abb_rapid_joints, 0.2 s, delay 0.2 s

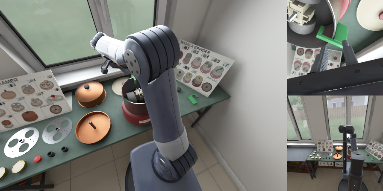R joints -24 33 71 -27 84 66, 529 95 272, 8 -46 -88, 63 71 -32, 32. Torso joints 421. Base. Camera 13 136 719, 59 -15 -79, -24 -97 0
MoveAbsJ [-23.6,32.8,70.9,-27.1,84.1,66.0], vmax, fine, tool0;
g_MoveTo 32.2;
Set_torso [421.5];
Set_base [0.0,0.0,0.0];

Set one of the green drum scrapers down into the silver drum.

MoveAbsJ [-14.6,30.5,69.8,-11.6,80.6,26.9], vmax, fine, tool0;
Set_base [0.0,-0.1,0.0];
